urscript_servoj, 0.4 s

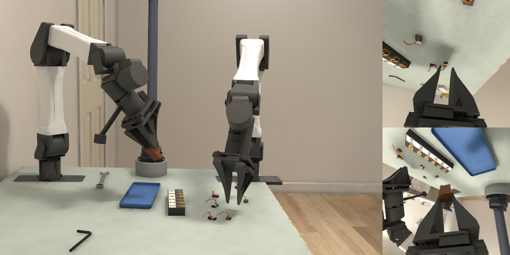R joints 46 -1 106 53 54 -89, 260 -1 142, -22 63 -75, -67 -66 -36, 24. L joints 16 0 126 25 85 -9, 378 198 38, 44 -22 -87, 46 89 1, 24. Camera 1417 9 376, -98 8 -16, 8 100 2
servoj([0.7981, -0.0170, 1.8529, 0.9284, 0.9373, -1.5466]) # right
rq_move(173) # right
servoj([0.2876, 0.0016, 2.1989, 0.4366, 1.4864, -0.1656]) # left
rq_move(173) # left

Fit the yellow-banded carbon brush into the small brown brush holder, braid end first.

rq_move(207) # right
servoj([0.2921, 0.0825, 2.1965, 0.3692, 1.4945, -0.1385]) # left
